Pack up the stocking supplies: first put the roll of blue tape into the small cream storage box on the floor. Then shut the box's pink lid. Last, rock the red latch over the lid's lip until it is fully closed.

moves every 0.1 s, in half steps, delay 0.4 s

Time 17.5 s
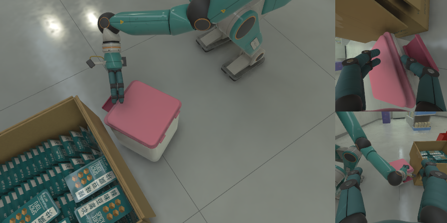C562 R444600417560530426422501437126t500425646i512574647m488574647e460610507 L456671355504561421471576558047t500532645i512468647m488468646e524615389

L469506524508536499500
L472520524508532499500
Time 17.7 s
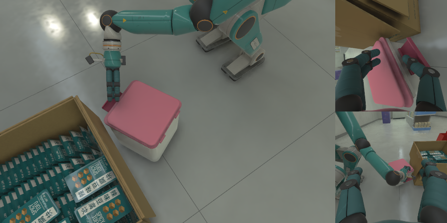C562 R444600417560530426422501437126t500425646i512574647m488574647e460610507 L452671358495564423479574563049t500534646i512468647m488468646e526616389

L477538518506524500500
L489554509504514498500
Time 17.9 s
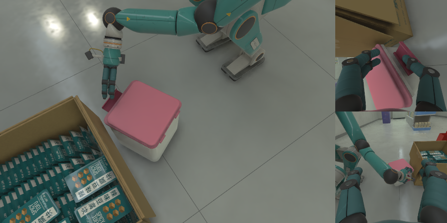C562 R444600417560530426422501437126t500425646i512574647m488574647e460610507 L449671361485567427489572568049t500534646i512468647m488468646e529619389

L501556498
L517538489
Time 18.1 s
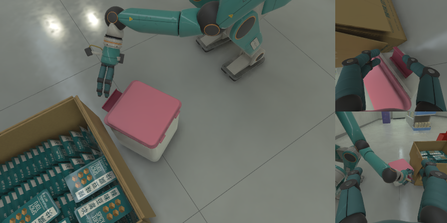C562 R444600417560530426422501437126t500425646i512574647m488574647e460610507 L445672364476569432499570572049t500534646i512468647m488468646e532620389

L530514483
L529488488
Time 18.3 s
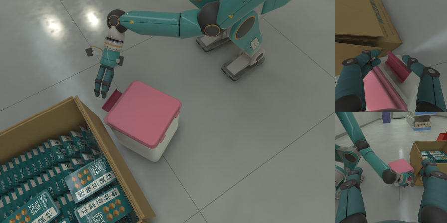C562 R444600417560530426422501437126t500425646i512574647m488574647e460610507 L443677365471570435504569573049t500534646i512468647m488468646e532620388

L522468490
L517456489t500499500e530514489
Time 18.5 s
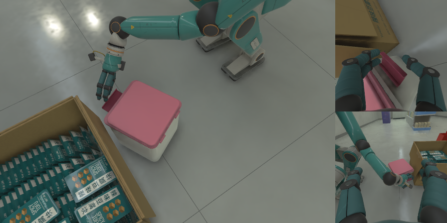C562 R444600417560530426422501437126t500425646i512574647m488574647e460610507 L444683365471571436505568573049t500534646i512468647m488468646e531620388

L519454490e527512481
L520462488e527512483
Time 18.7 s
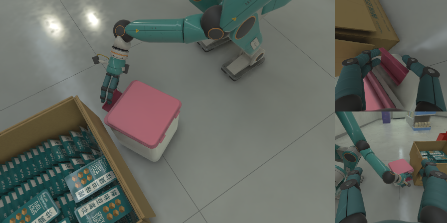C562 R444600417560530426422501437126t500425646i512574647m488574647e460610507 L447684363470571436505568573049t500534646i512468647m488468646e534622387

L520472488e525510489
L519482490
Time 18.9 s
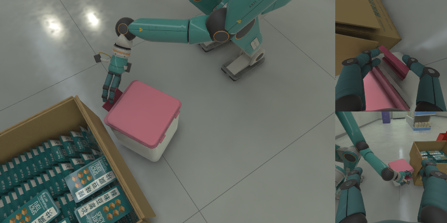C562 R444600417560530426422501437126t500425646i512574647m488574647e460610507 L449679362470571436505568573049t500534646i512468647m488468646e538624387

L514488493
L514494493
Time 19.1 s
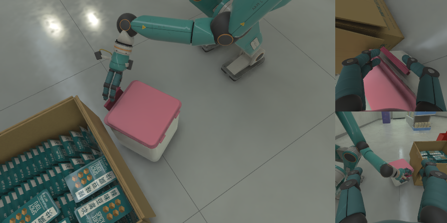C562 R444600417560530426422501437126t500425646i512574647m488574647e460609507 L452674361470571436505568573048t500533646i512468647m488468646e541625384

L511496493
L507496495
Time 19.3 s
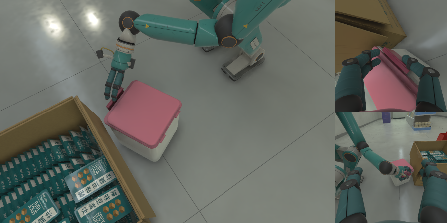C562 R444600417560530426422501437126t500425646i512574647m488574647e460610507 L454672359470571436505568573048t500533646i512468647m488468646e544627383

hold
hold
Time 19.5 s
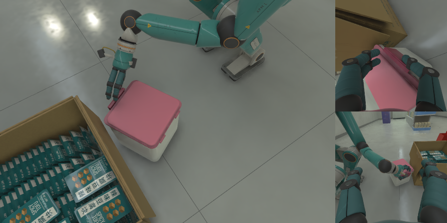C562 R444600417560530426422501437126t500425646i512574647m488574647e460610507 L455671359470571436505568573048t500533646i512468647m488468646e546627383

hold
L481496510t500509499i500492500m500492500
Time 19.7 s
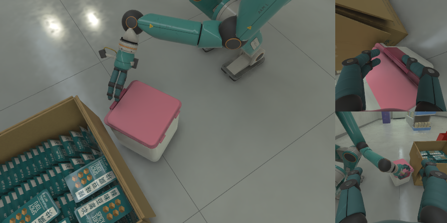C562 R444600417560530426422501437126t500425646i512574647m488574647e460610507 L456670358470571436505568573048t500533646i512468647m488468646e547628383

L465492520t500520499i500484500m500483500
L468480525t500526499i500476500m500476500
L480466527t500519500i500480500m500480500
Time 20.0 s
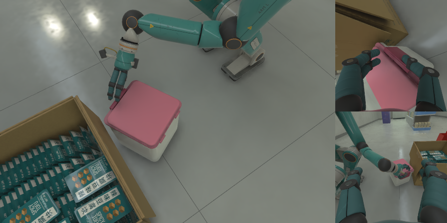C562 R444600417560530426422501437126t500425646i512574647m488574647e460610507 L456670358470571436505568573048t500533646i512468647m488468646e547628382

L496442533e490496505
L509422539e495498496
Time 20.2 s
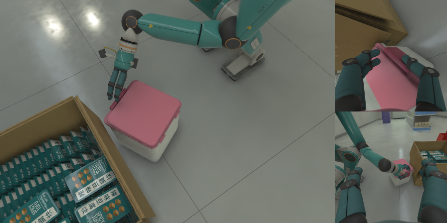C562 R444600417560530426422501437126t500425646i512574647m488574647e460610507 L455670359470571436505568573050t500534646i512467647m488467646e546627383

L516418540e497498503
L516426537500500500500e493496505
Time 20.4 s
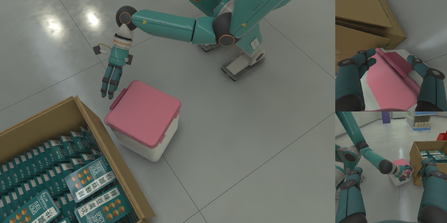C562 R444600417560530426422501437126t500425646i512574647m488574647e460609507 L451668362470571436505568573078t500549645i512455647m488454647e542626385

L514446527e492496501
L508468515
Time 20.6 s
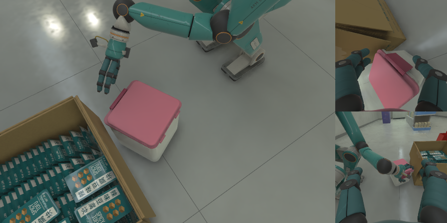C562 R444600417560530426422501437126t500425646i512574647m488574647e460610507 L450662365470571436505568573098t500559645i512444647m488444647e540625386

L502484507
L500494503
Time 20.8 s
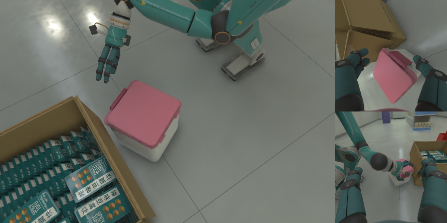C562 R444600417560530426422501437126t500425646i512574647m488574647e460610507 L452653369470571436505568573100t500559645i512442647m488443647e540625386

hold
hold
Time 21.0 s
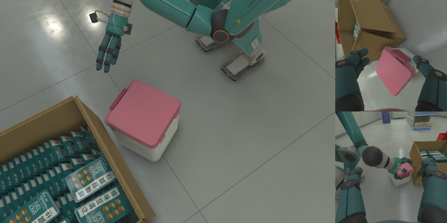C562 R444600417560530426422501437126t500425646i512574647m488574647e460609507 L454646373470571436505568573100t500559645i512442647m488442647e540624386

hold
hold
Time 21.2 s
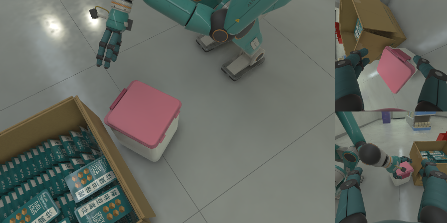C562 R444600417560530426422501437126t500425646i512574647m488574647e460610507 L454644374470571436505568573100t500559645i512442647m488442647e539624386

hold
hold
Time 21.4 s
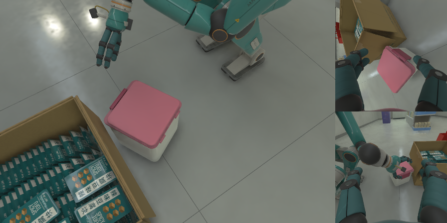C562 R444600417560530426422501437126t500425646i512574647m488574647e460610507 L454644374470571436505568573100t500559645i512442647m488442647e539624386

hold
hold
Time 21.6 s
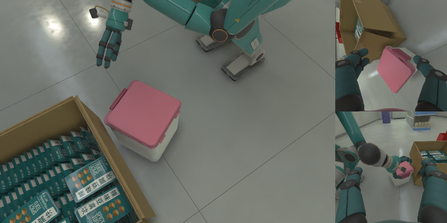C562 R444600417560530426422501437126t500425646i512574647m488574647e460610507 L454644374470571436505568573100t500559645i512442647m488442647e539624386

hold
hold
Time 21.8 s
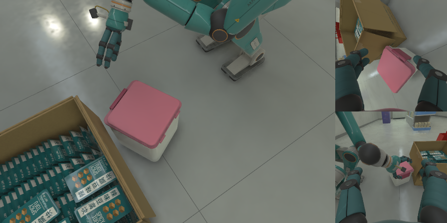C562 R444600417560530426422501437126t500425646i512574647m488574647e460610507 L454644374470571436505568573100t500559645i512442647m488442647e539624386

hold
hold
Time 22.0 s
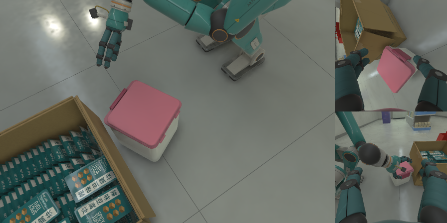C562 R444600417560530426422501437126t500425646i512574647m488574647e460610507 L454644374470571436505568573100t500559645i512442647m488442647e539624386

done
